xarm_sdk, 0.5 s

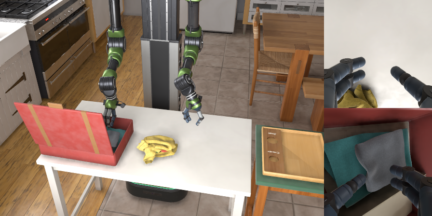R 490 -155 101, 52 0 -86, 85 -8 52, 39, tips 0 -28 145, 12 27 147, -12 27 147. L 362 287 98, 0 0 -100, 42 91 0, 40, tips 0 29 145, 12 -28 146, -12 -28 146. Base. Camera 1903 487 1232, -81 -20 -56, -23 97 -1
right.set_servo_cartesian([489.8, -154.6, 100.7, 148.9, -2.5, 86.0])
right.set_gripper_position(261)
right.move_thumb(0.0, -28.3, 145.5)
right.move_index(11.5, 27.5, 147.0)
right.move_middle(-11.5, 27.4, 146.7)
left.set_servo_cartesian([362.2, 287.2, 97.9, 179.9, 0.1, 155.1])
left.set_gripper_position(272)
left.move_thumb(0.0, 29.2, 145.1)
left.move_index(11.5, -28.4, 146.2)
left.move_middle(-11.5, -27.9, 146.2)
base.move(0.0, 0.0, 0.0)

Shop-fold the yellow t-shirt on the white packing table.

right.set_servo_cartesian([492.8, -149.2, 153.6, 154.7, -11.3, 66.5])
right.set_gripper_position(260)
right.move_index(11.5, 28.1, 146.8)
right.move_middle(-11.5, 27.0, 146.7)
left.set_servo_cartesian([362.3, 287.3, 98.0, 179.9, 0.1, 155.1])
left.set_gripper_position(271)
left.move_index(11.5, -29.2, 146.5)
left.move_middle(-11.5, -27.7, 146.2)
base.move(-0.1, 0.0, 0.0)
